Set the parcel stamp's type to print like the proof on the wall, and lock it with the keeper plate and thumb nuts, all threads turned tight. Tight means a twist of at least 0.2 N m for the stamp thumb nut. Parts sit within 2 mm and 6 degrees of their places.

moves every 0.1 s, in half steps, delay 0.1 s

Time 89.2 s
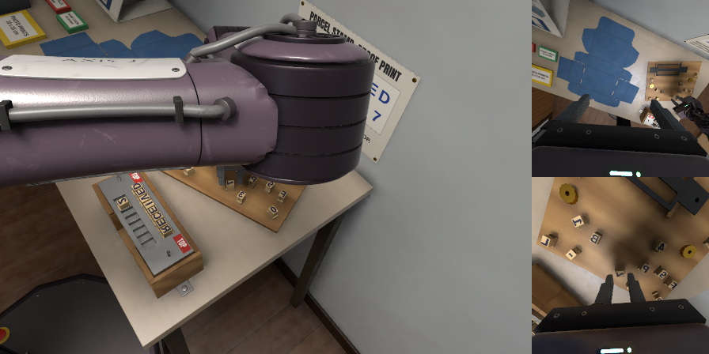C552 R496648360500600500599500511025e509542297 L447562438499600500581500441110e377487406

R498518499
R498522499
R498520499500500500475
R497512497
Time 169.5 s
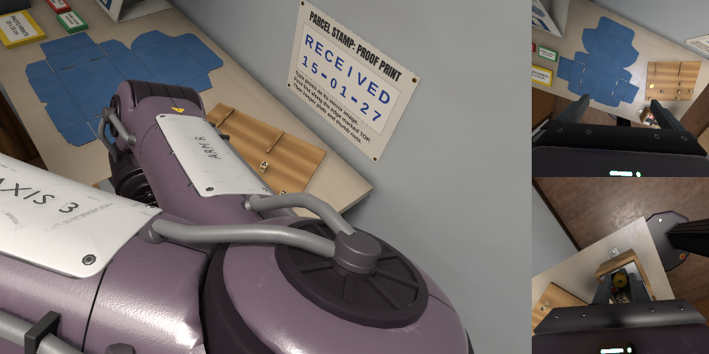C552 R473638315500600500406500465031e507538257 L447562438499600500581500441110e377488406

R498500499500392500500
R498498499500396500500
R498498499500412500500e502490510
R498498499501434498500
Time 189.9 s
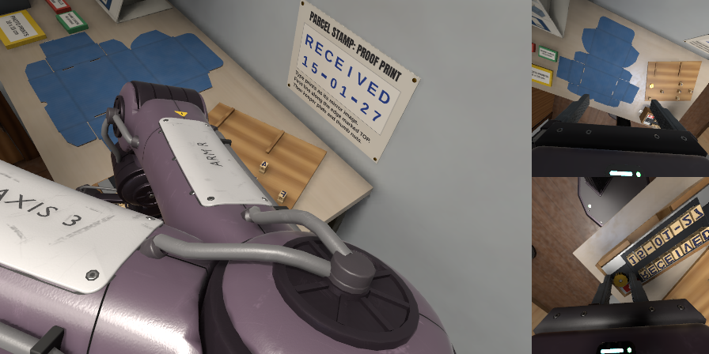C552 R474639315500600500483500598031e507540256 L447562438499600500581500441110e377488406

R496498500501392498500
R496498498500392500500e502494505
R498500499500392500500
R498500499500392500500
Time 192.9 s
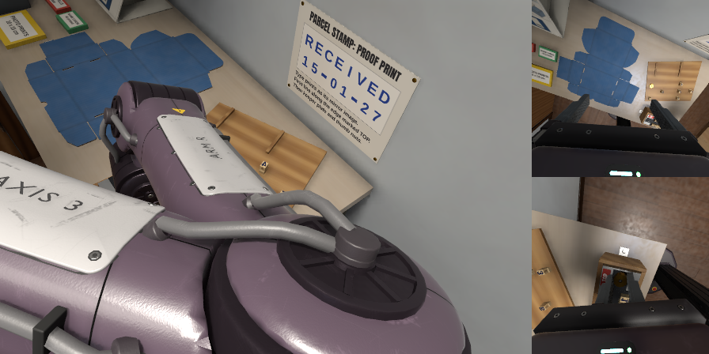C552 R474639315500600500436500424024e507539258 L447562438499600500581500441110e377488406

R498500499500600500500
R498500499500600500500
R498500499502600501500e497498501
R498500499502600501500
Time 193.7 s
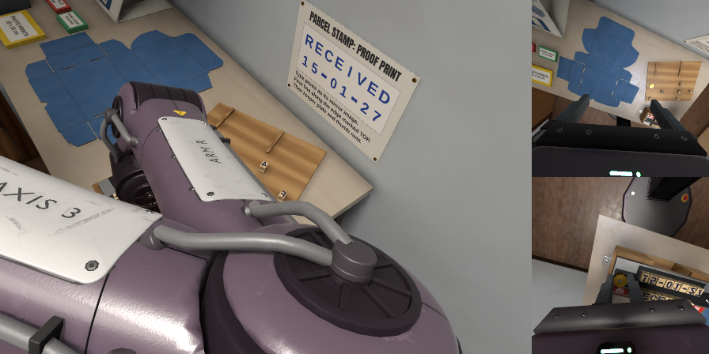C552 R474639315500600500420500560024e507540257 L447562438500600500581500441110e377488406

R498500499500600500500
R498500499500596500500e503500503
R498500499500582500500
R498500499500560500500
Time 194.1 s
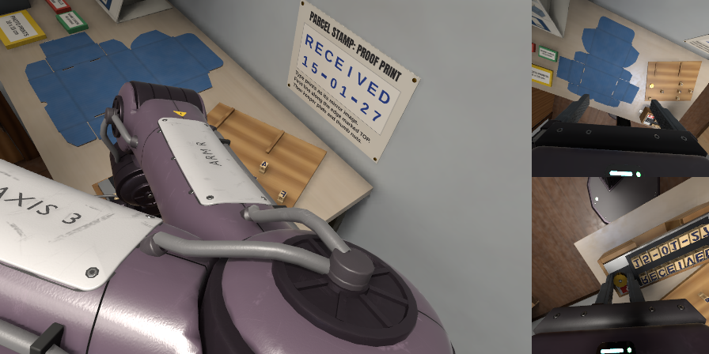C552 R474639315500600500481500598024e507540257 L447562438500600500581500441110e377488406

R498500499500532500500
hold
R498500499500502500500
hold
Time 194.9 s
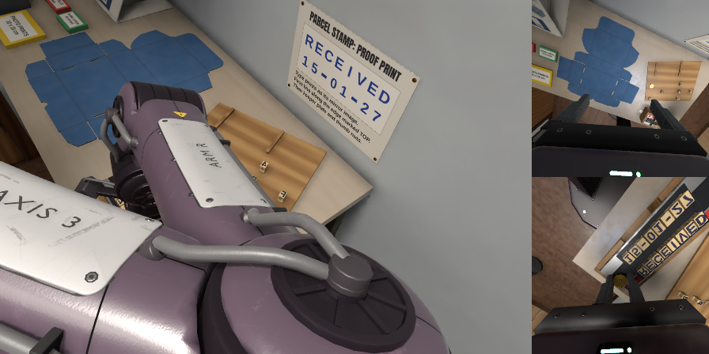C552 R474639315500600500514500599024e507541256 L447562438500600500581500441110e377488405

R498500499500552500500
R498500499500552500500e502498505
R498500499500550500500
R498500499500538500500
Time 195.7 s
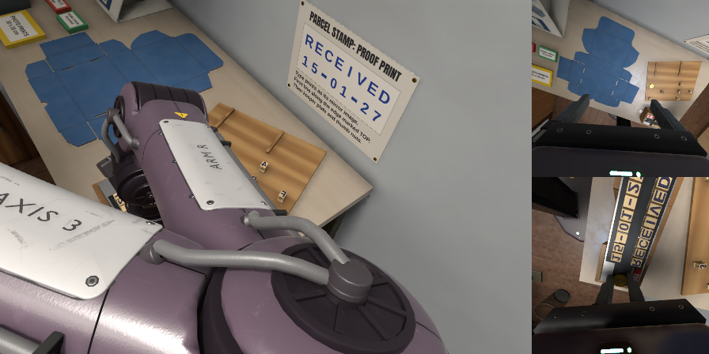C552 R474639315500600500554500584024e507541256 L447562438499600500581500441110e377488405

hold
R496498498500516500500
R498498499501534498500
R497498501501554498500
R497498501500568500500
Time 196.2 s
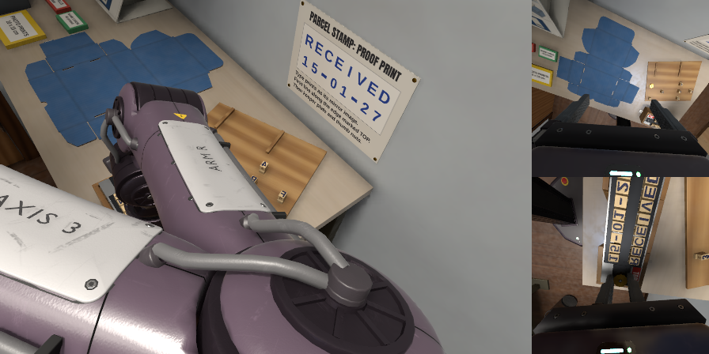C552 R474639315500600500567500574024e507541256 L447562438499600500581500441110e377488405

R497498501500574500500
R500498500500572500500e500498504
R500500500500560500500
R497500501501544498512
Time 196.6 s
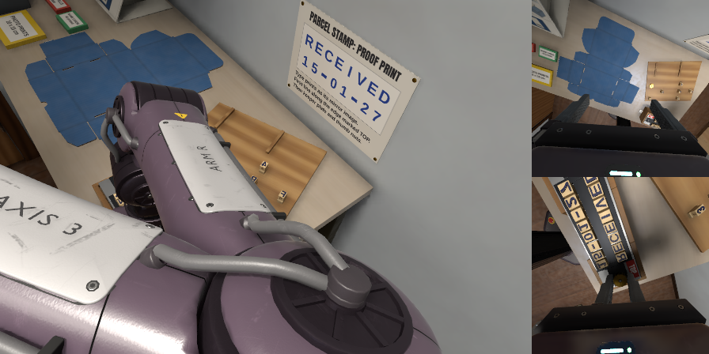C552 R474639315500600500594500535025e507542256 L447562438499600500581500441110e377488406

R497500501501526498500
hold
hold
R496494498
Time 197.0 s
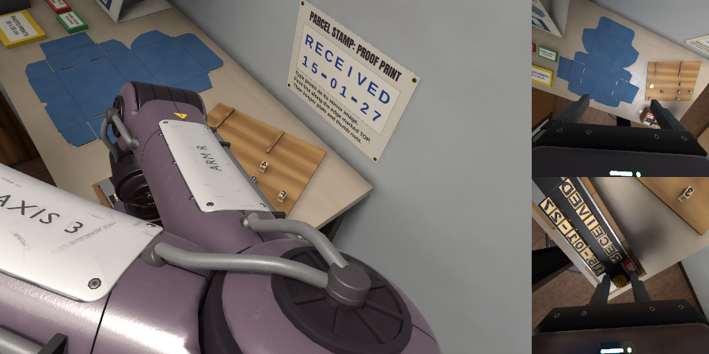C552 R474639316501600500599499515037e507542256 L447562438499600500581500441110e377488406

R496476498
R497462501500498500500
R499472513500486500500
R499490528500470500500
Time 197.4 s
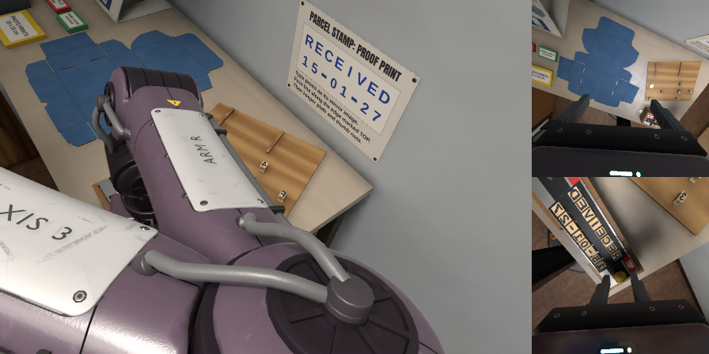C552 R474635316500600500599500515037e506541255 L447562438499600500581500441110e377488406

R499498552500446500500e518496569
R500500570498424499500e523492591
R499498582498410499500e517496601
R496498588500406500500e510496596
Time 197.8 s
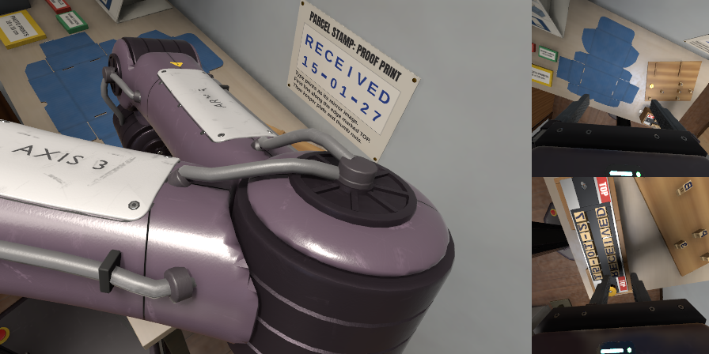C552 R474634328500600500581500559037e510540268 L447563438499600500581500441110e377488406

R496502588500404500500e505492594
R499506587500402500500e496492592
R498514589500402500500e491498590 Le507504499
R498520589500402500500e485500589 Le511504500
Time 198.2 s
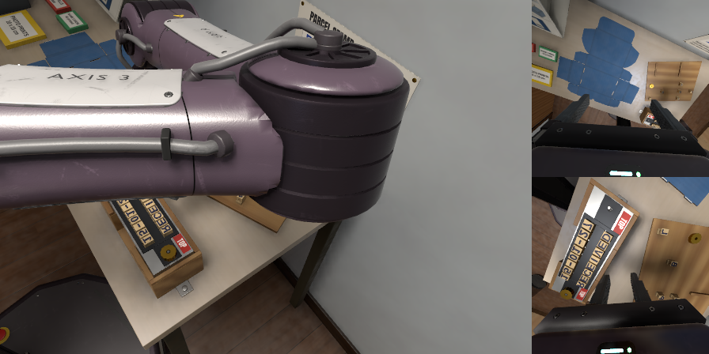C552 R474635348500600499519501598037e511538289 L447562438500600500581500441110e377488405

R500522590502402501500e479498587
R500524590503402499500
R501524588503402499500
R498524589500402500500
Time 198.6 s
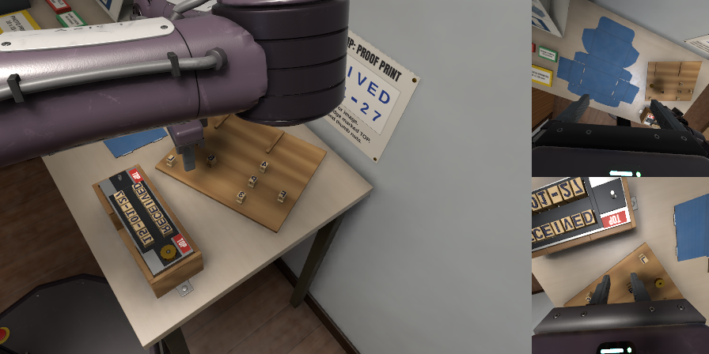C552 R474640366500600499456501590037e506538308 L447563438499600500581500441110e377489405

R499526587500402500500e453498586
R500524585503404499500e448494580
R501518572503420499500
R499514552500438500500
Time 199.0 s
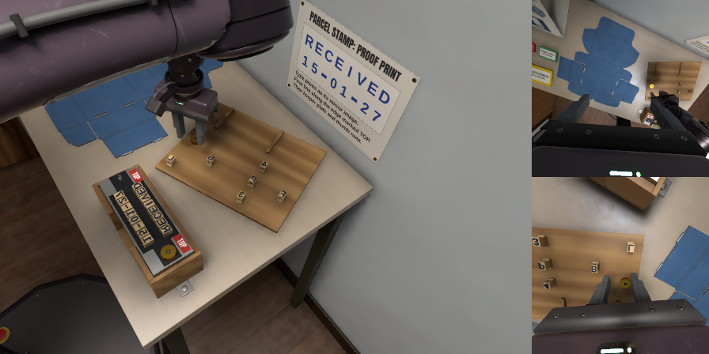C552 R474646388500600500404500529037e496537326 L447562438500600500581500442110e377488406

R500508530500462500500
R501504513503482499500
R501504503
R499504497
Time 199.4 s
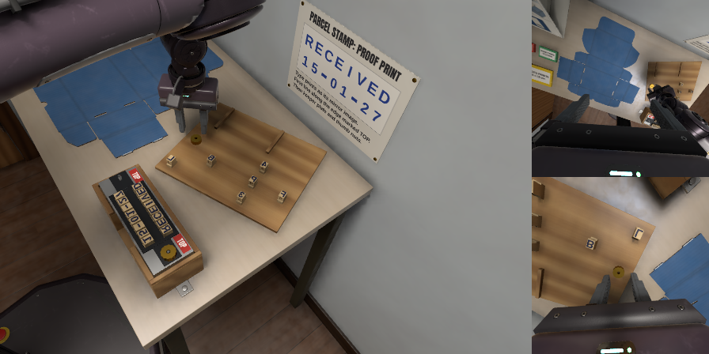C552 R474648394501600500400501504037e490538333 L446562438500600500581500441110e377488406

R499504497500500500500
hold
hold
hold
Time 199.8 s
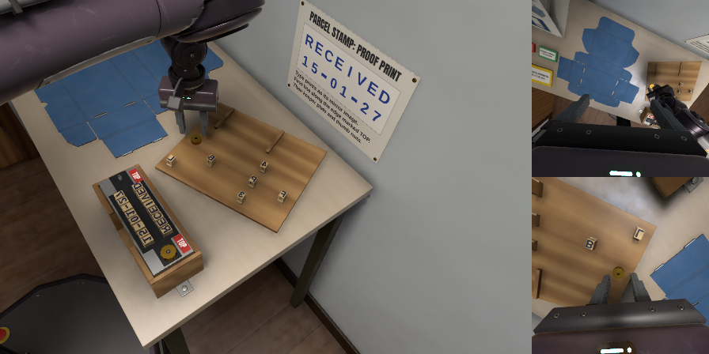C552 R474649394501600500400501504037e490538334 L446562438500600500581500441110e377488406

hold
hold
hold
R502498496
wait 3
R502510496
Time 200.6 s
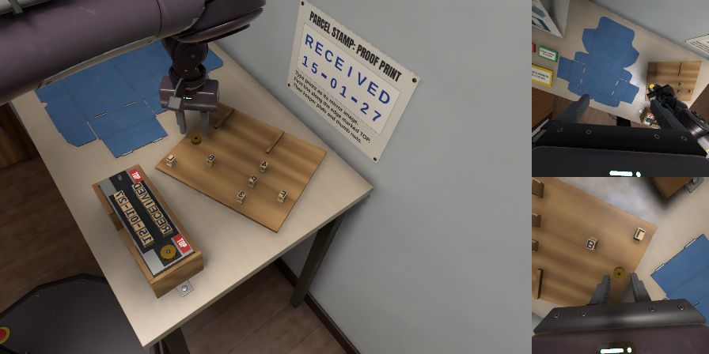C552 R475649394501600500400501504037e490538333 L446562438500600500581500441110e377488406

R504522495
R504528495
R502526496
R499518497
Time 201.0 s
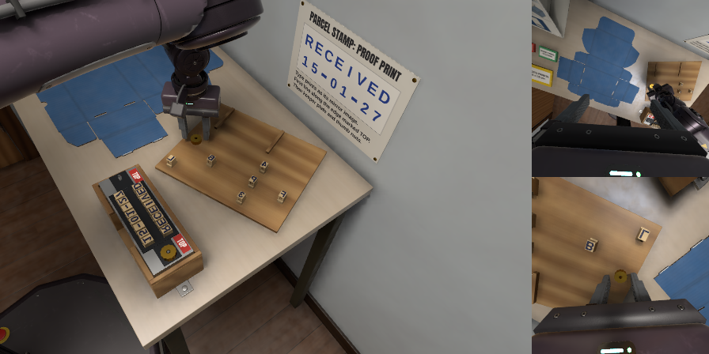C552 R476653393500600500400500504037e490541334 L446562438500600500581500441110e377488406

R499508497502500501464
R499502497
R499500497500500500500
hold
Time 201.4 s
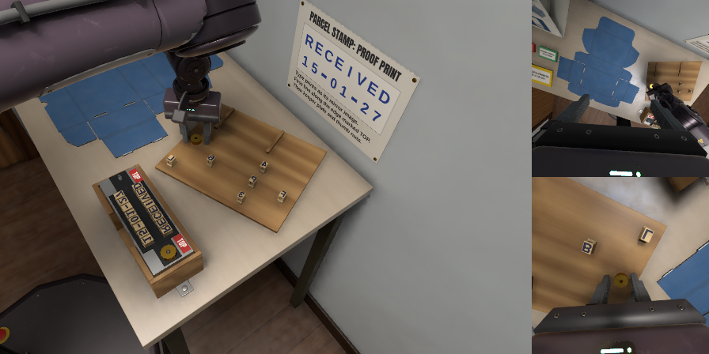C552 R476656393500600500400500504037e490543334 L446562438500600500581500441110e377488406

hold
hold
R499494497
R499480497
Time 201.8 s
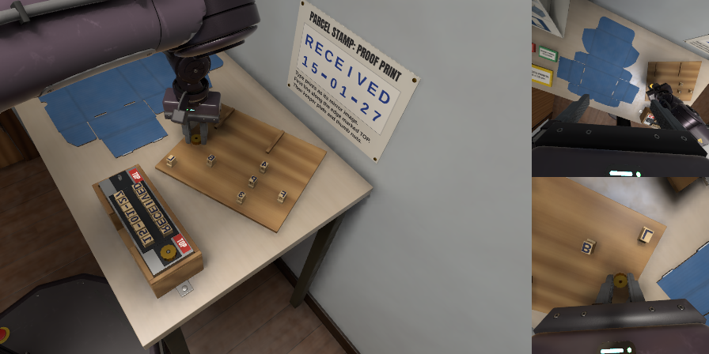C552 R476656393500600500400500504024e489543334 L446562438500600500581500441110e377488406

R499460497500498500500
R492432488500488500500
R484410478500472500500
R473412462500448500500
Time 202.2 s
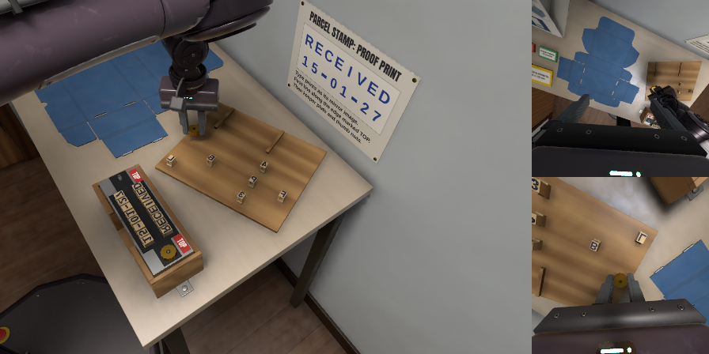C552 R475645392500600501400500497024e492537332 L447563438500600500581500441110e377488406

R462430446498428499500
R457456439498416499500e504444480
R454478436497410501500e500454485
R453492433497408501500e499466488
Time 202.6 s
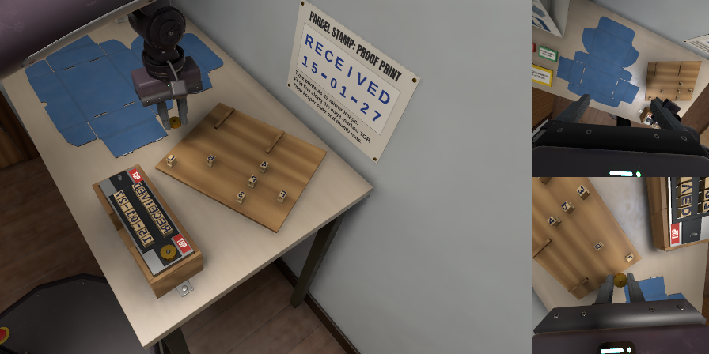C552 R466632381501600501417501444024e495522326 L446562438500600500581500441110e377488406

R453498433499408502500e498470490
R452500435500406500500
R452498435500406500500
R453498433498408499500
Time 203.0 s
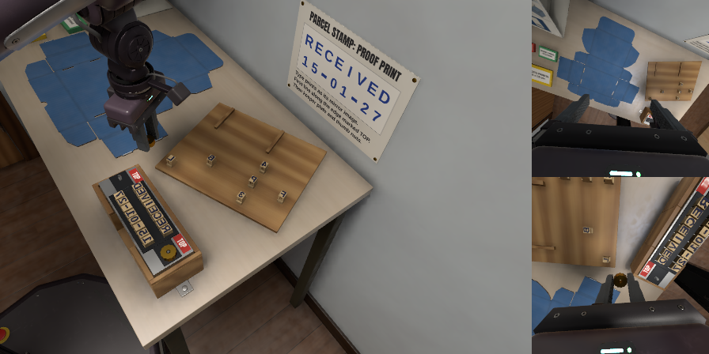C552 R456632367500600500474501403024e494515323 L447562438499600500581500441110e377488406

R456500437498410499500
R461500446500424500500
R470498458499444502500
R483500475499466502500
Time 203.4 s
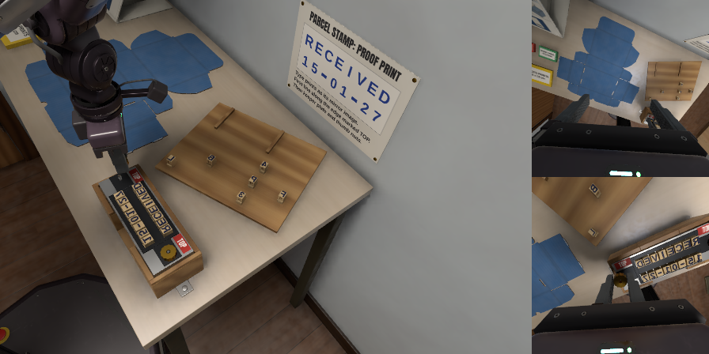C552 R448631355501600501530500405024e491510324 L446562438500600500581500441110e377488406

R492500488500482500500
R496504494
R497510497
R498510499
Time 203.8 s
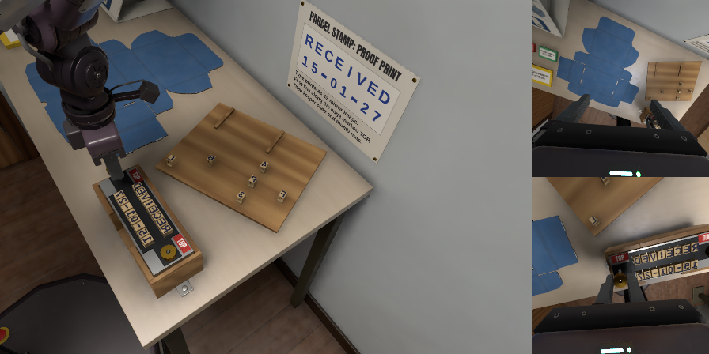C552 R446632352500600500546500411024e491509325 L447562438500600500581500441110e377488406

R498508499
R499506497
R499504497
hold
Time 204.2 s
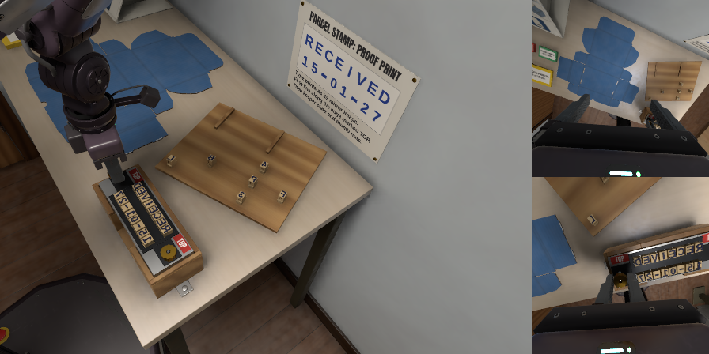C552 R446634352500600500546500411024e491511326 L446562438500600500581500441110e377488406

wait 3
R500500500
R502502501
R504506502
R502508501
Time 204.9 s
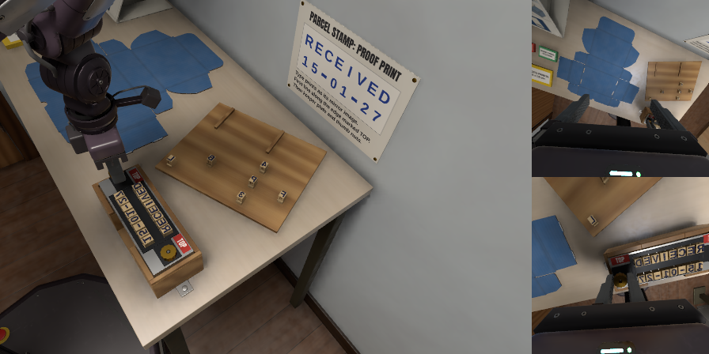C552 R446635352500600500546500411024e491512326 L446562438500600500581500441110e377488406

R499508497
R499508497
R499508497
R499508497
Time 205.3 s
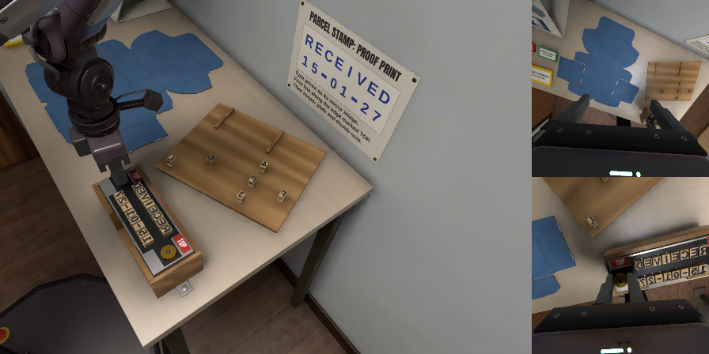C552 R446637352500600500546500411024e491513327 L447562438500600500581500441110e377488406

R499506497
hold
hold
hold
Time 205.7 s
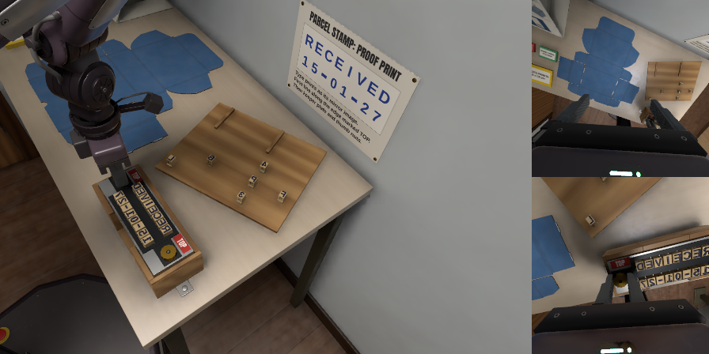C552 R446638352500600500546500411024e491514327 L446562438500600500581500441110e377488406

R499500497500524500500e515524491
R499500497500554500500e530540481
R499500497500578500500e535554476
R499500497500596500500
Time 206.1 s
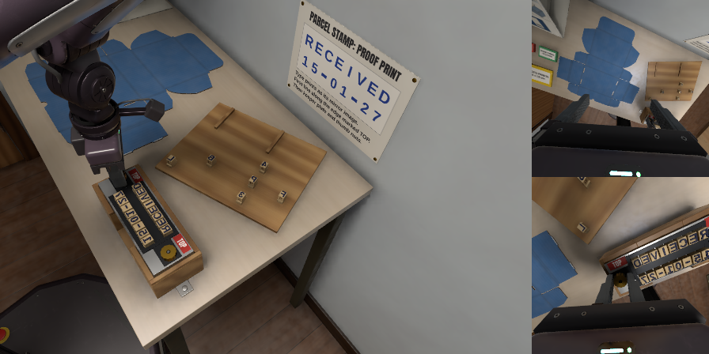C552 R446638352500600500521500402024e494518325 L447563438500600500581500441110e377488406

R499500497500604500500
R497500497500606500500
R497500497500606500500
R498500499500606500500
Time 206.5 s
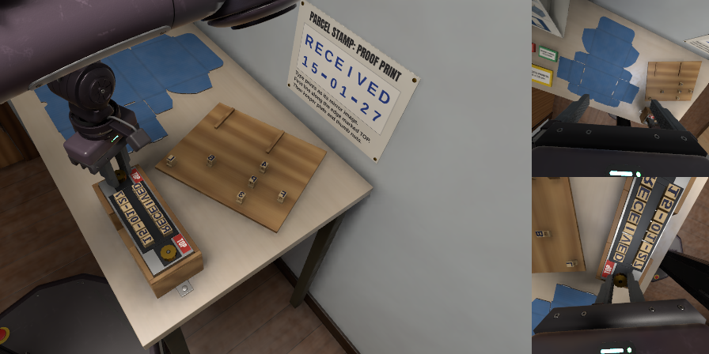C552 R446638352500600500445500416024e499527321 L446562438500600500581500441110e377488406

R498500499500606500500
R498500499502606501500
R496500498502606501500e506520492
R496500498500606500500
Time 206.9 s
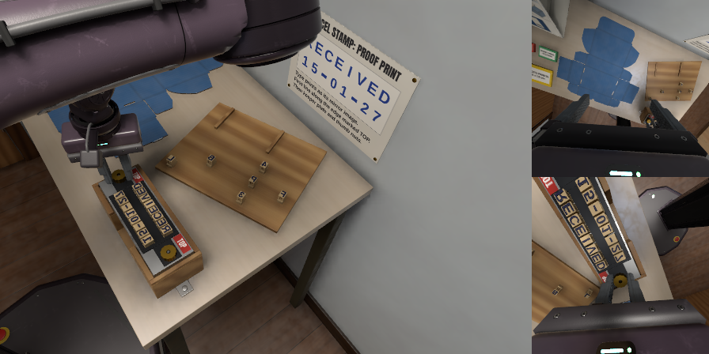C552 R446638352500600500404500472024e501533319 L447562438500600500581500441110e377488406

R498500499500606500500e502516495
R498500499500606500500e502512496
R498500499500606500500
R498500499500606500500
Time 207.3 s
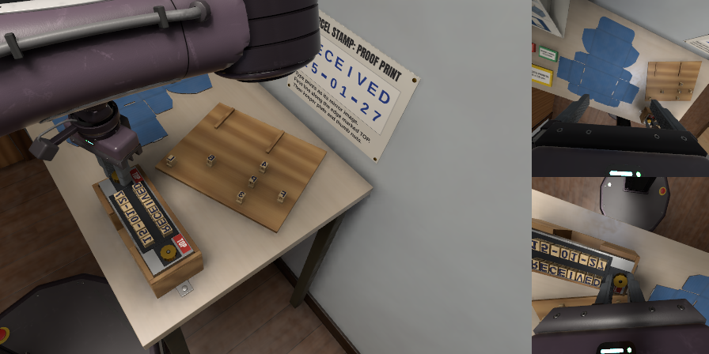C552 R446638352500600500413500550024e502536318 L446562438500600500581500441110e377488406

R498500499500606500500e506520492
R498500499500604500500
R498500499500604500500e503504497
R499500497500606500500e499494502
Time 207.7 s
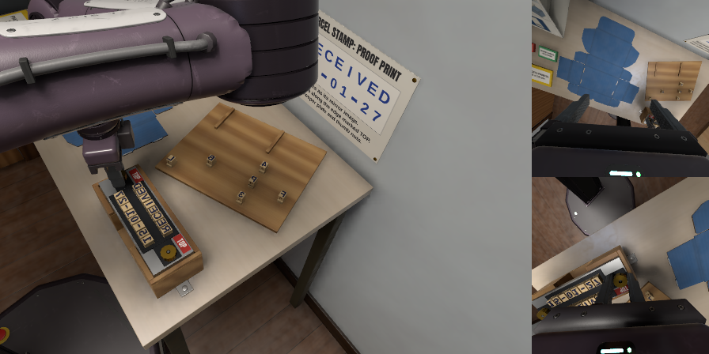C552 R446638352500600500476500597024e503541316 L446563438500600500581500441110e377488406

R499500497500606500500
R499500497500606500500e502506496
R501500498500606500500
R499500497500606500500e498492504
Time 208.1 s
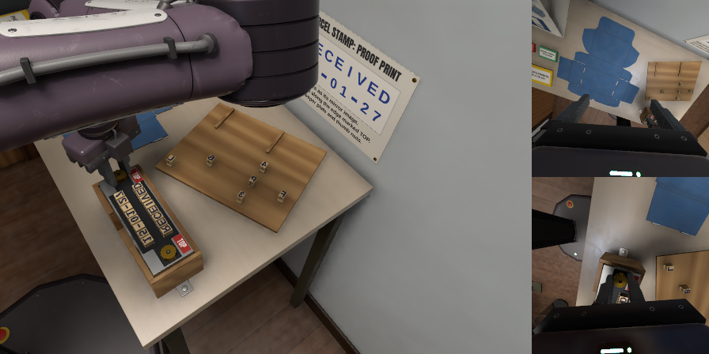C552 R446638352500600500553500585024e503541316 L446562438500600500581500442110e377488406

R499500497500606500500e495490507
R499500497500602500500
R499500497500586500500
R499500497500564500510
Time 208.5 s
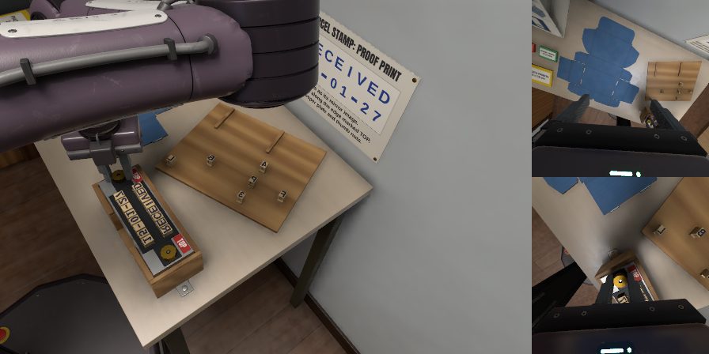C552 R446638352500600500599500513024e503541316 L447562438500600500581500441110e377488406

R499500497500536500507
hold
hold
hold
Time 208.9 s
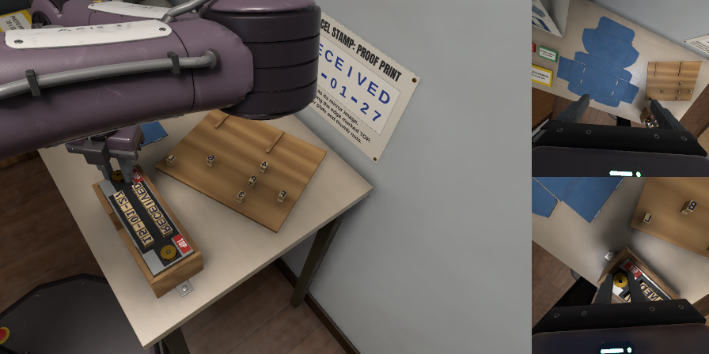C552 R446638352500600500600500491033e503543315 L447562438500600500581500441110e377488406

hold
R500498500500496500500
R499498497501474498500e500488504
R499498497501448498500
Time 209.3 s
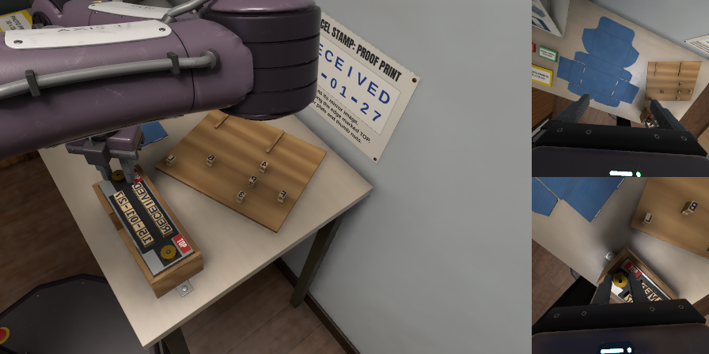C552 R446638352500600500600500494031e503543315 L447562438500600500581500441110e377488406

R498498499500422500500
R498498499500402500500e499478506
R499500497500394500500
R496500498500392500500
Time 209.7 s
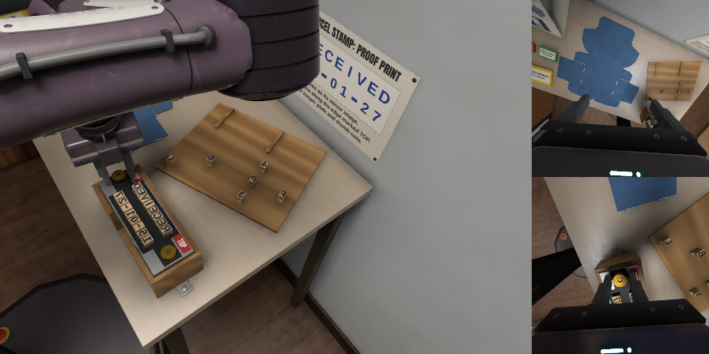C552 R446638352500600500584500555031e503539316 L447562438500600500581500441110e377488406

R498498499500392500500e495478511
R498498499500392500500
R499500497500392500500
R499500497500390500500e490472513
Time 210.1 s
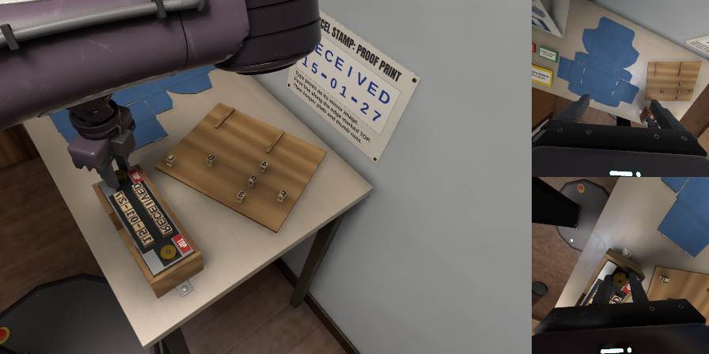C552 R446638352500600500516500599031e501535318 L447562438500600500581500441110e377488406

R498498499500392500500
R498498499500392500500
R499498497500392500500
R499498497500392500500e488472512
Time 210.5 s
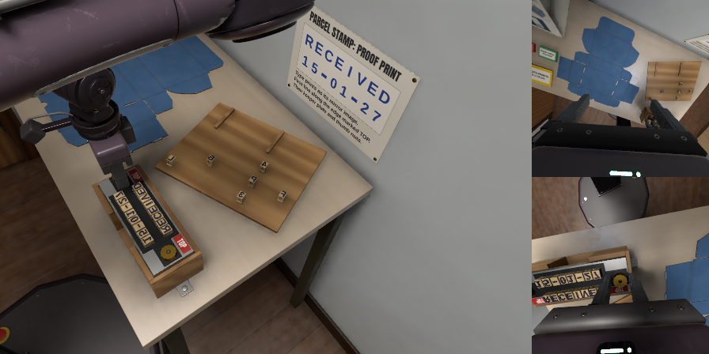C552 R446638352500600500438500579031e499529321 L446562438500600500581500441110e377488406

R499498497500392500500
R500498500500392500500
R498500499500392500500
R498500499502392501500e494486504
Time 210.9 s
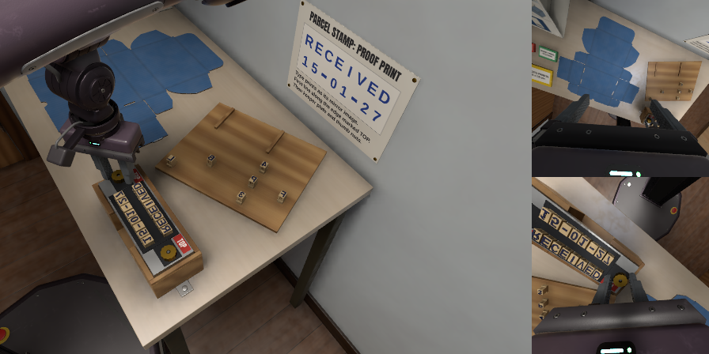C552 R446638352500600499402500519031e497523323 L446562438500600500581500441110e377488406

R501498498500392500500e497492501
R499498497500392500500
R499500497500392500500e500502500
R498498499500392500500
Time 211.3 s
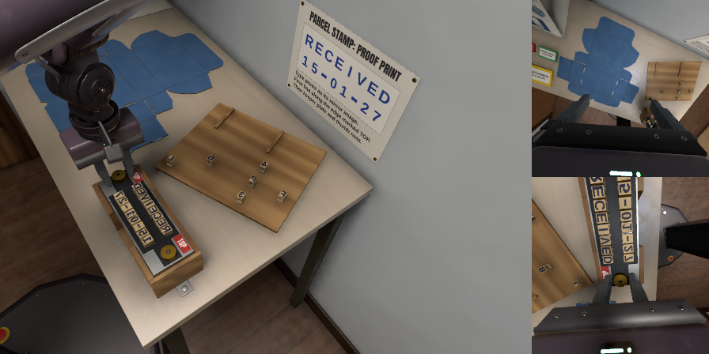C552 R446638352500600500426500432031e495520325 L447562438500600500581500441110e377488406

R498498499500392500500e503506497
R499498497500392500500
R499500497500392500500e503502497
R500500500500396500500e500504500
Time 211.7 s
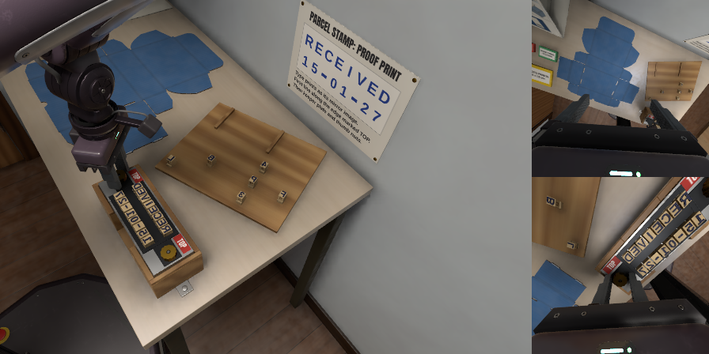C552 R446638352500600500500500400031e495520325 L447562438500600500581500441110e377488406

R501500498500412500500
R499498497500434500500
R497498497500464500500
hold
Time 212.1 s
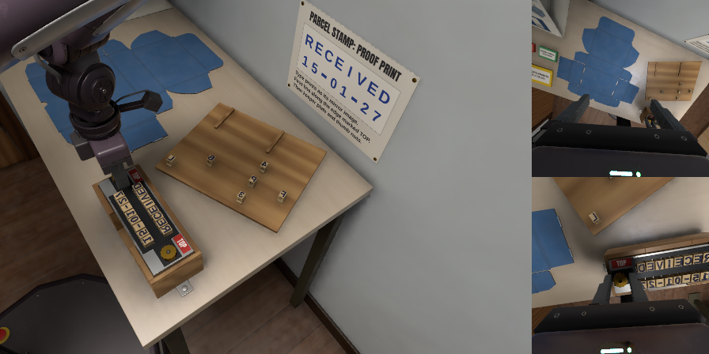C552 R446638352500600500553500415031e494519325 L447562438500600500581500441110e377488406

hold
R500500500500500500469
hold
hold
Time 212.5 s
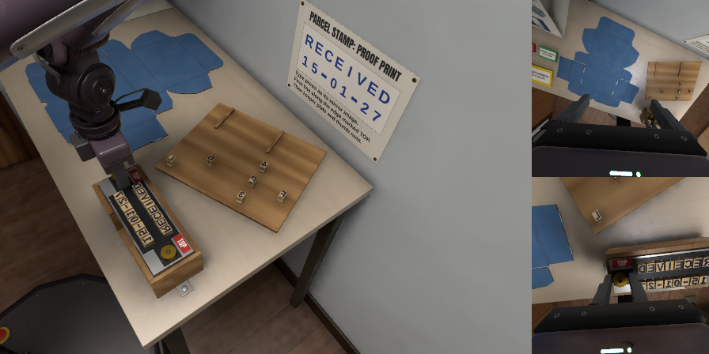C552 R446638352500600500557500418031e494519325 L446562438500600500581500441110e377488406

hold
hold
hold
hold
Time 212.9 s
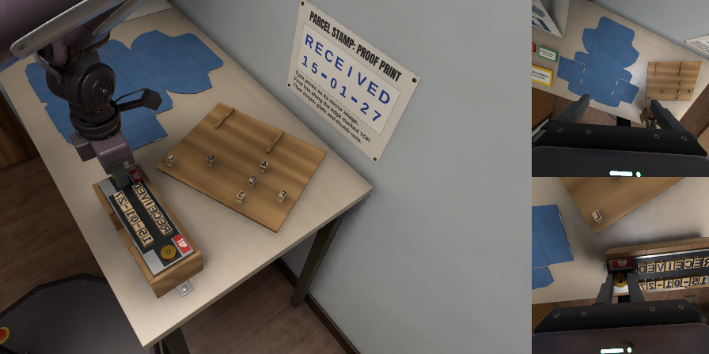C552 R446638352500600500557500418024e494519325 L447562438500600500581500441110e377488406

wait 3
R496498498
hold
hold
R498498499500526500500
R498498499500556500500
R498498499500580500500
R498498499500598500500
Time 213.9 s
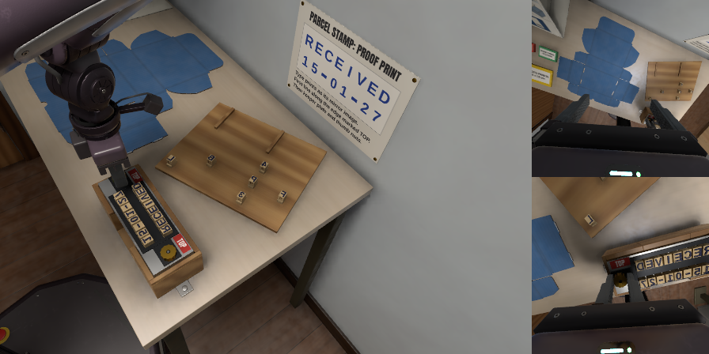C552 R446638352500600500539500408024e495520325 L447562438500600500581500441110e377488406

R498500499500606500500
R498500499500608500500
R498498499500608500500
R498498499500608500500e508524491
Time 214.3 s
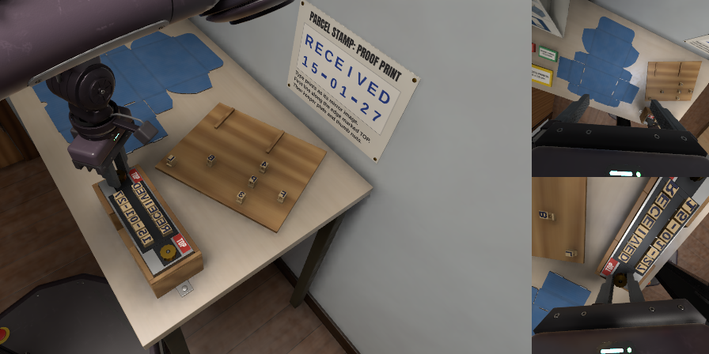C552 R446638352500600500464500407024e498527322 L447562438500600500581500441110e377488406

R498498499500608500500
R498500499500608500500
R498500499500610500500
R498500499500608500500e506522492
